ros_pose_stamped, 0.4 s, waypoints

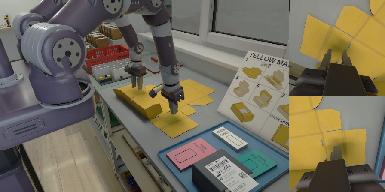R 495 -74 825, 15 4 -99, 2 -100 -4, 0. L 498 247 825, -5 2 -100, 29 -96 -3, 35. Base. Camera -6 -657 1323, 45 75 -48, 84 -55 -6
right_pose: {position: {x: 0.4953, y: -0.0740, z: 0.8246}, orientation: {x: -0.997, y: -0.008, z: -0.075, w: 0.021}}
right_gripper: {position: 0.0000}
left_pose: {position: {x: 0.4978, y: 0.2471, z: 0.8252}, orientation: {x: -0.989, y: -0.146, z: 0.022, w: 0.013}}
left_gripper: {position: 0.0352}
base: {forward: 0.0000, left: 0.0000, turn_left: 0.000}

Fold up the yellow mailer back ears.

right_pose: {position: {x: 0.5471, y: -0.1051, z: 0.8249}, orientation: {x: -0.998, y: -0.021, z: -0.053, w: 0.002}}
left_pose: {position: {x: 0.5503, y: 0.2918, z: 0.8281}, orientation: {x: -0.999, y: -0.046, z: -0.005, w: 0.022}}
left_gripper: {position: 0.0039}
base: {forward: -0.0001, left: 0.0000, turn_left: 0.000}
